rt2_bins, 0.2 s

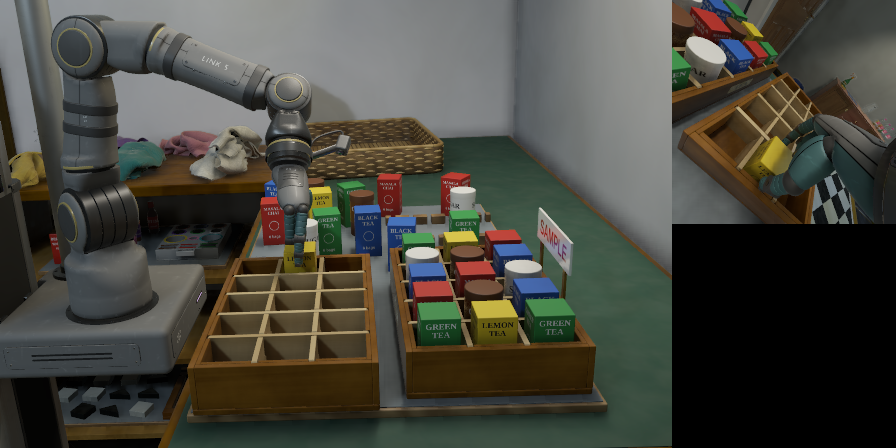R 394 -163 92, -1 0 -100, 0 -100 0, 33, tips 12 8 104, 13 70 105, 5 36 59. Base. Camera 476 -1046 415, -3 95 -31, 100 2 -4

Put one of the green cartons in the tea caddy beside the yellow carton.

0 128 128 128 128 128 128 149 128 128 128 128 128 128 128 128 129 128 128 128
